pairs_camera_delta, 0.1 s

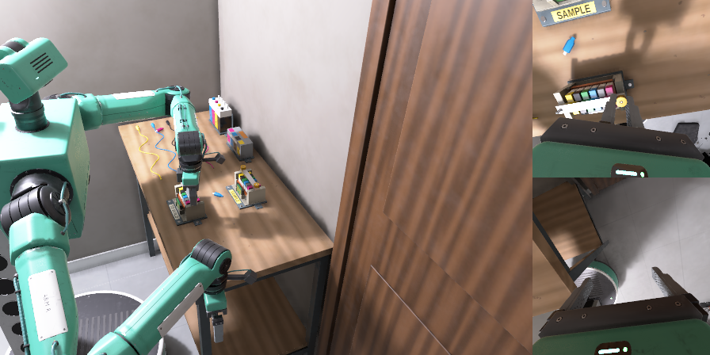R -131 353 1115, -3 82 57, 26 56 -79, 110. L -233 70 1425, -3 82 57, 6 57 -82, 18. Base. Camera 961, 3 -82 -57

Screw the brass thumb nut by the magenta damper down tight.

R: position x=+0 y=+0 z=+0 rotation rx=+0.0 ry=+0.0 rz=-0.1 | L: position x=+0 y=+0 z=-1 rotation rx=-0.4 ry=+22.9 rz=+15.6 grip=-18 | base forward=+0 left=+0 turn_left=+0.0
